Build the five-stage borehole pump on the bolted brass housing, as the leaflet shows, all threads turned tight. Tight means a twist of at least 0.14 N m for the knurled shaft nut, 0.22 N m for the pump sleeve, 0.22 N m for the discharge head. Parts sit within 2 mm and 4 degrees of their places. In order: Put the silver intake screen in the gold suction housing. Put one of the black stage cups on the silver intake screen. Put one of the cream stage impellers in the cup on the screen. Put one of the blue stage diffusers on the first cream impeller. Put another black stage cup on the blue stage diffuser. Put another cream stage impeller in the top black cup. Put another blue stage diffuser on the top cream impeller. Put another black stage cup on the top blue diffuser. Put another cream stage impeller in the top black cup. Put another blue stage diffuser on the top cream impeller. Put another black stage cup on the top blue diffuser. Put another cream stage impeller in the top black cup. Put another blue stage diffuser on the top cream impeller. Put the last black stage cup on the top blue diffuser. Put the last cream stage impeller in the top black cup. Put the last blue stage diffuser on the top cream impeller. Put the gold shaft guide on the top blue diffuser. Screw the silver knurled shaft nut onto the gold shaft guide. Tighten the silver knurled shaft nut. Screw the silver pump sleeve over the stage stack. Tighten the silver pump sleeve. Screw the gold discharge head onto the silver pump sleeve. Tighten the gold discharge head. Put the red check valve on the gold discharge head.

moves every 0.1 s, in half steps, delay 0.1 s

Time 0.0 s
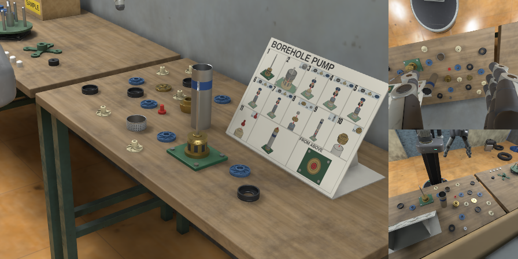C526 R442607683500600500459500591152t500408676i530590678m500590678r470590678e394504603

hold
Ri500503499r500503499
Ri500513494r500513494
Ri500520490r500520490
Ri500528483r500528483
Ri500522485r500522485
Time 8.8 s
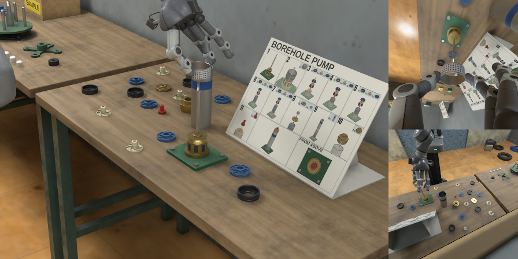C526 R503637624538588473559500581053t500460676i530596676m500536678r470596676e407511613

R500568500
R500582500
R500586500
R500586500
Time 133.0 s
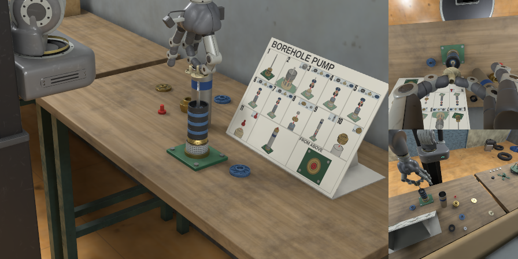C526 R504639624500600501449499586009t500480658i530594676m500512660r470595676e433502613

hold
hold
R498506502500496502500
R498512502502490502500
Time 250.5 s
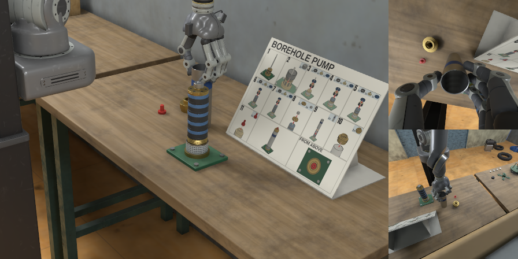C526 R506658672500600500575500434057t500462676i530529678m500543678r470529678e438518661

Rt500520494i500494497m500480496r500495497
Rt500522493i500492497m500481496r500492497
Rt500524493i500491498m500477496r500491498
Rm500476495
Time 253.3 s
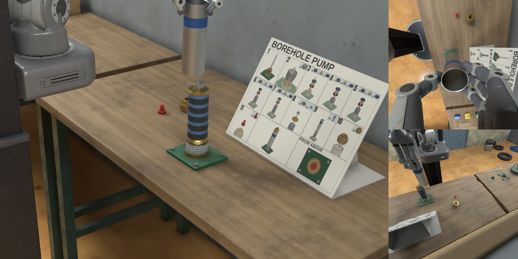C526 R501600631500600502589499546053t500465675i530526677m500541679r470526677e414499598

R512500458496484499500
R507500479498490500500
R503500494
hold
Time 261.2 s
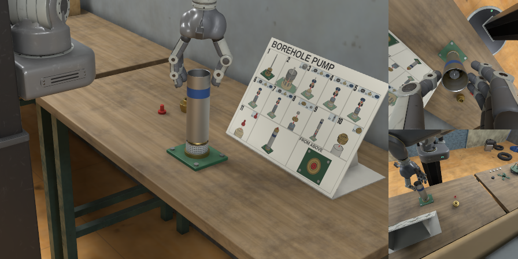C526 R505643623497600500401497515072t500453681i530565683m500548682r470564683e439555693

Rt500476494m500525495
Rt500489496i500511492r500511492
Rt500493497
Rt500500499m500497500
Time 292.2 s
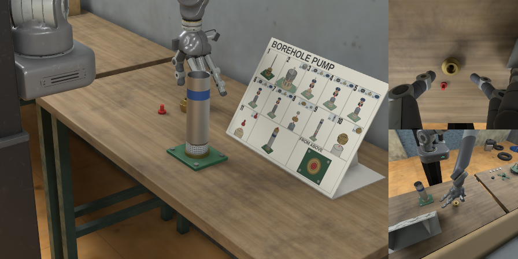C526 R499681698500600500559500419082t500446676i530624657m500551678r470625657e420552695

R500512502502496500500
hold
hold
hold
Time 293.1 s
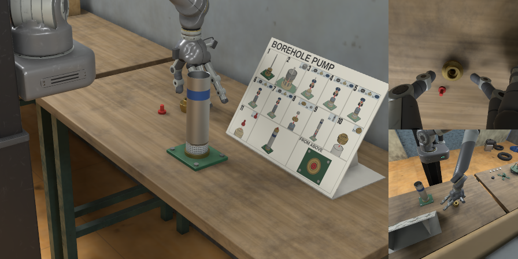C526 R498687698500600500563500422082t500446676i530624657m500551678r470625657e422554696

R500530500
R500526500500500500500
R500518498
R500510498
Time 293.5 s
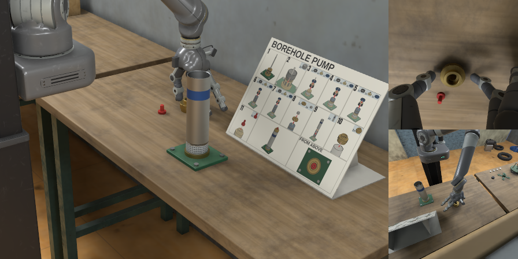C526 R498693698500600500563500422082t500446676i530624657m500551678r470625657e424558698

R500504500
hold
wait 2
Rt500508500m500492500
Rt500512500m500488500
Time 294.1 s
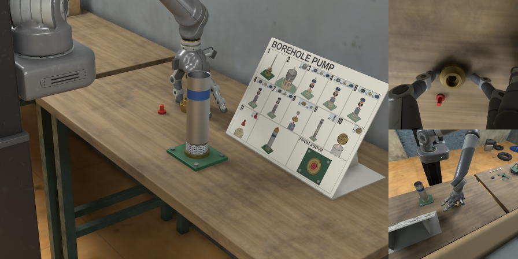C526 R498694698500600500563500422082t500446676i530624657m500551678r470625657e424559698

Rt500512500m500488500
Rt500512500m500488500
Rt500512500m500488500
Rt500501499m500498499
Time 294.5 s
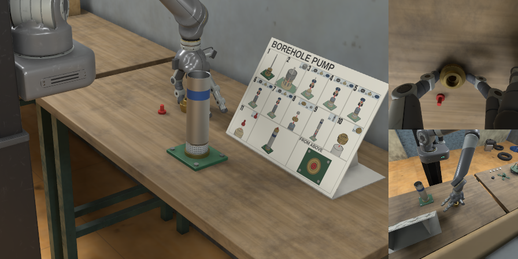C526 R498694698500600500563500422058t500457676i530624657m500539678r470625657e424559698

Rt500507498i500496503m500489497r500496504
Rt500513496i500493506m500478493r500493506
Rt500518495i500492506m500474492r500493506
Rt500517496i500492506r500492506
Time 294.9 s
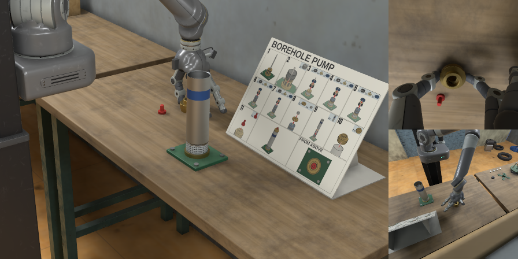C526 R498694698500600500563500422055t500459676i530621660m500537678r470622659e424559698

Rt500519496i500492506m500473493r500492506
Ri500492505m500473492r500492506
Ri500492505r500492505
Ri500492505r500492505
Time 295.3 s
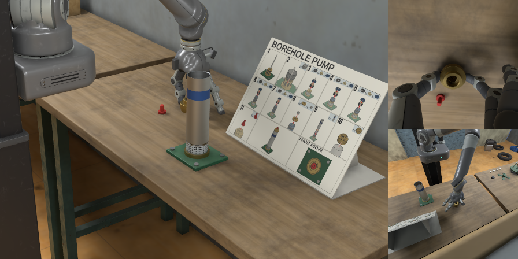C526 R498694698500600500563500422054t500460676i530611667m500536678r470612667e424559698

Ri500492505r500492505
Ri500492505r500492505
Ri500491504r500493504
R500498498
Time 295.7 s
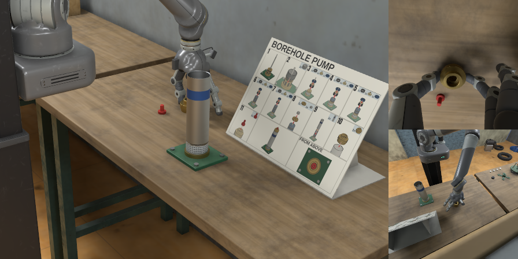C526 R498694698500600500563500422054t500460676i530602673m500537678r470603673e424559698

hold
hold
R502486498500496500500
R501474496500492500500
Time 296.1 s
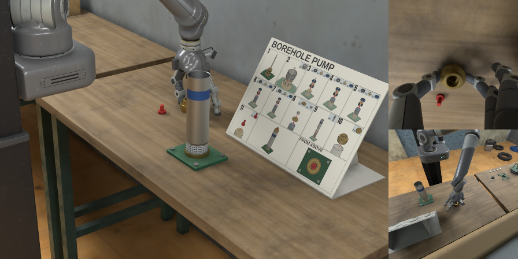C526 R498694698500600500563500423054t500460676i530595675m500537678r470599675e424559698

R503460490500482500500
R502448482500474500500
R502444473502470500500e500450474
R504446467502466500500e504448471
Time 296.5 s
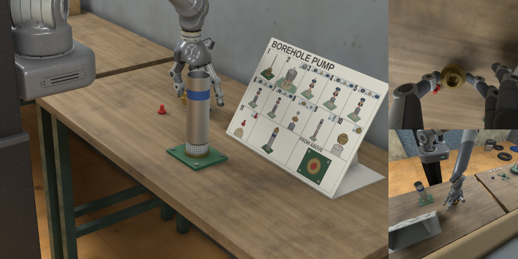C526 R499683694501600501577500436054t500460676i530595675m500537678r470599675e424549693

R503446465500464500500e507444465
R505444461500464500500
R504442457500466500500
R504438455500466500500
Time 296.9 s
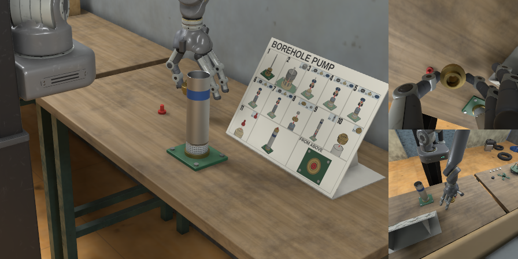C526 R500673687501600501590500456054t500460676i530595675m500537678r470599675e425540687

R503436451500464500500
R505434447500464500500
R505430447500466500500
R505430447500466502500
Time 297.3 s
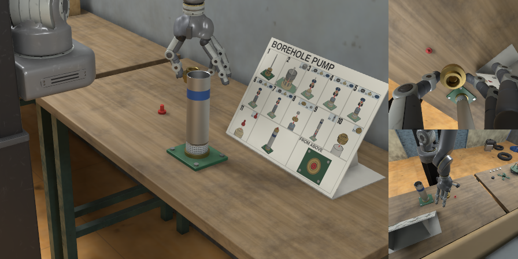C526 R501659676501600502598499483054t500460676i530595675m500537678r470599675e426526675

R506432443500466502500e496454440
R508434440498466500500e494458440
R506438441498464500500e495460434
R506440441498464500500e497464432
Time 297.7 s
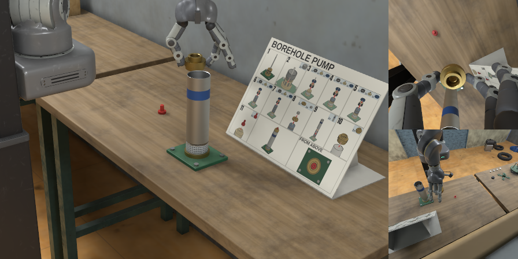C526 R502645663500600503600499510054t500460676i530595675m500537678r470599675e425514660

R508446438498466500500
R507452436498466500500
R505460433498466500500
R504468429498466500500
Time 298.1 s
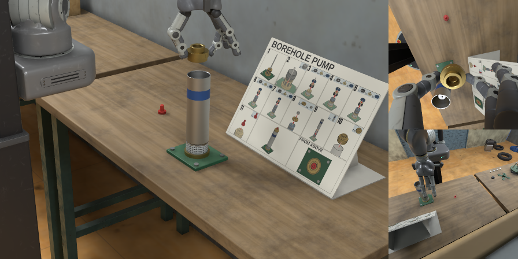C526 R503634649500600502593499537054t500460676i530595675m500537678r470599675e425506644

R504476425496464501500
R504482423496464501500
R502490425498470500500
R501498433498476500500
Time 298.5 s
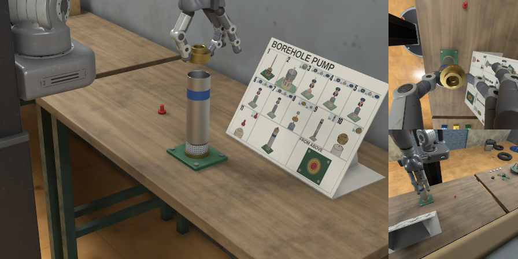C526 R504630632500600501580500560054t500460676i530595675m500537678r470599675e425502630

R500502458498482498500
R501504480498490498500
R499500492498496500500
R500498500
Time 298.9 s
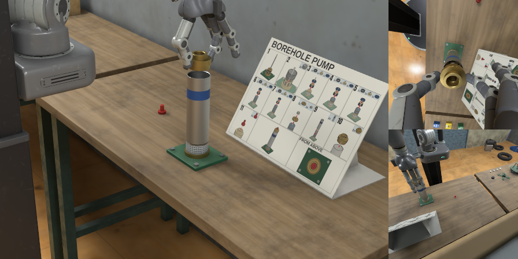C526 R504631623500600500572500569054t500460676i530595675m500537678r470599675e426501626

hold
hold
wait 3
R500498500
hold
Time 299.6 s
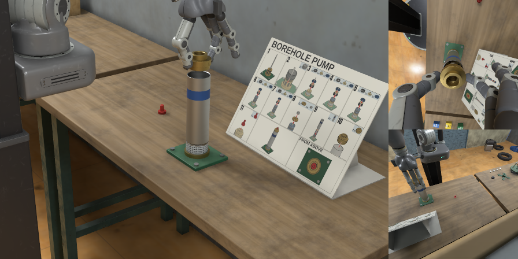C526 R504631624500600500572500569054t500460676i530595675m500537678r470599675e426501626

hold
hold
R500506500
R500516498
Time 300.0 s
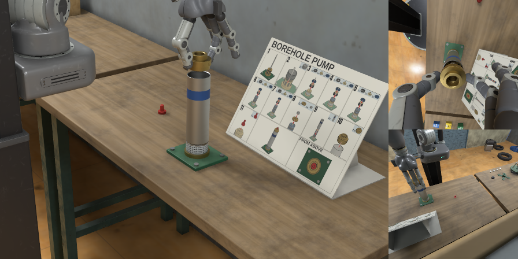C526 R504631624500600500572500569054t500460676i530595675m500537678r470599675e426501626

R500518498
R500514500
R500512500
R500510500
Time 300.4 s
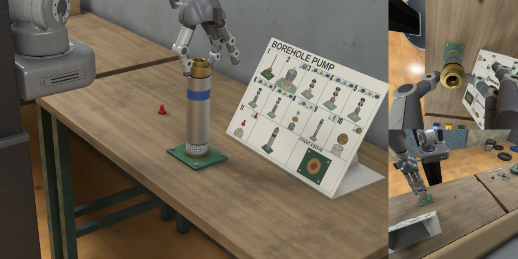C526 R504635624500600500572500569054t500460676i530595675m500537678r470599675e429503630

hold
hold
hold
hold
hold
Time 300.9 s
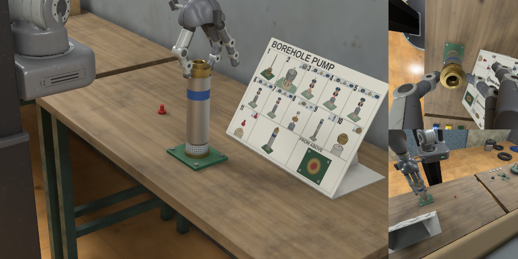C526 R504636624500600500572500569053t500460676i530595675m500537678r470599675e429503631

R500500500500522500500e500504516
R500500500500548500500
R500500500500574500500
R500500498500596500500e499516549
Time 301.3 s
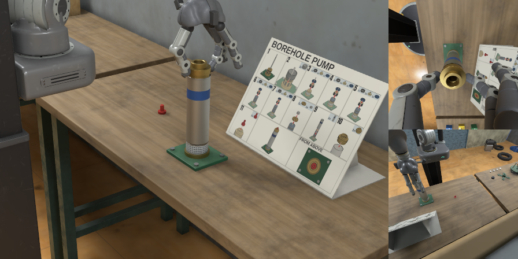C526 R504636624500600500587500549053t500460676i530595675m500537678r470599675e429504634

R500500498500604500500
R500500500500604500500
R500500498500604500500e501534579
R500500498500604500500
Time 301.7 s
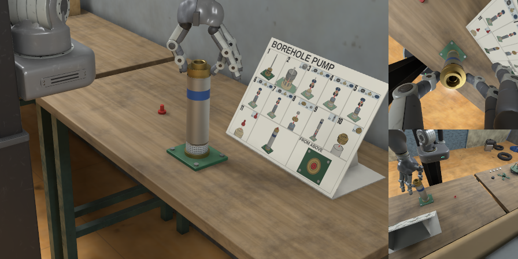C526 R504637623500600500596500472053t500460676i530595675m500537678r470599675e429508646

R500500500500604500500
R500500498500604500500
R500500498500604500500
R500500500500604500500
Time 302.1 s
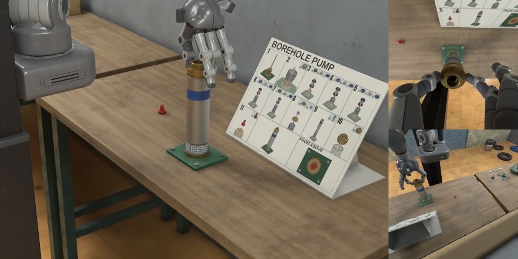C526 R504637623500600500546500411053t500460676i530595675m500536678r470599675e429518664

R500500500500604500500e511576577
R500500498500604500500
R500500500500604500500
R500500500500604500500
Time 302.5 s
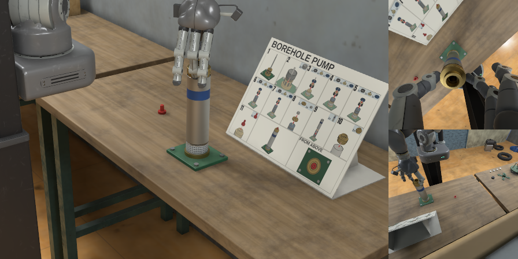C526 R504637624500600500467500406054t500460676i530595675m500537678r470599675e431534681

R500498498500604500500
R500498500500604500500
R500500500500604502500
R500498498502600502500
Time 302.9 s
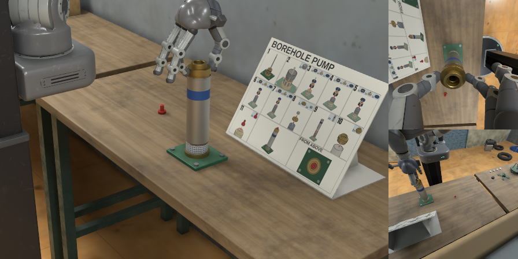C526 R504637624501600499409500459053t500460676i530595675m500537678r470599675e434552693

R500498498502582500500
R500498500500558500500
R500498500500530500500
hold
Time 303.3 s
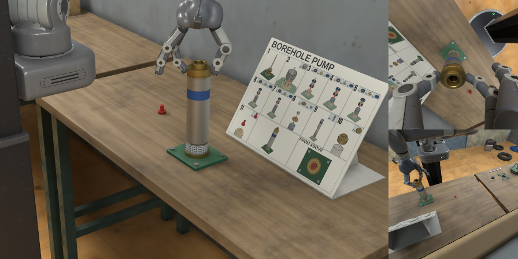C526 R504637624500600500401500513053t500460676i530595675m500537678r470599675e438566698

hold
R500502498t500514497i500499501m500479495r500499500
R500502498500496500500t500505499i500500501m500493499
R500500500500492500500t500499500i500500499m500501500r500501500
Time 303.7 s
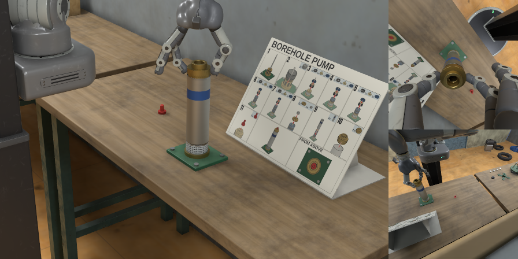C526 R504637624500600500401500514054t500460676i530595676m500537678r470598675e438567698

R500500500500488500500t500498500i500500499m500502500r500501500
R500502498500472500500t500497500m500503500
R500502498500452500500t500496500i500501500m500503500
R500500500500428500500i500502499m500503500r500501499
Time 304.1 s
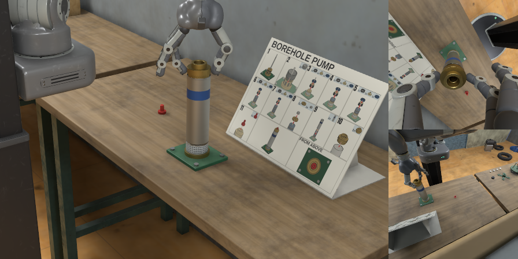C526 R504637624500600500400500497059t500458676i530595675m500540678r470599675e438564697

R498498500500408500500i500514493r500512492
R500498498500400500500i500519489r500519488
R500500498500398500500i500522487r500519488
R500498500500398500500i500515490r500514490
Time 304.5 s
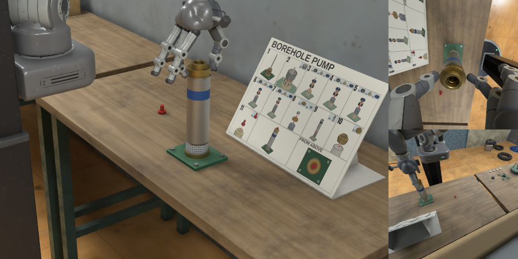C526 R504637623500600500426500433064t500455676i530610668m500542678r470613667e435548690

R500498500500398498500i500510492r500508493
R500498500500398498500i500505495
R500500500498400500500i500504497r500504496
R502500500498400500500r500505496
